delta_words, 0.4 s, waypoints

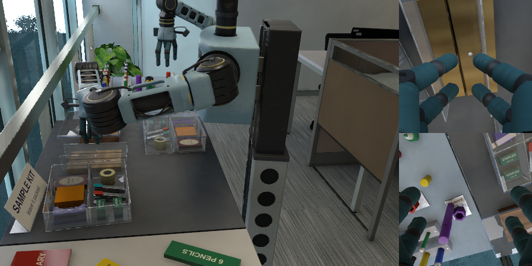R -117 390 1524, 0 100 0, -22 0 -98, 90, tips 19 -53 131, 19 53 131, -19 53 131, -19 -53 131. L -327 559 1131, 1 100 -1, 2 1 100, 14, tips 19 15 131, 19 -16 131, -19 -15 131, -19 15 131. Base. Camera 1451, 2 42 91, 100 -4 0

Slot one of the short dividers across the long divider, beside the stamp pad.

R right 1 tipaway 0t500500500m500500500r500499500 L left 5 up 1 away 28 ccw 10 open 1t500500500i500499501m500499500r500500500 B500500500
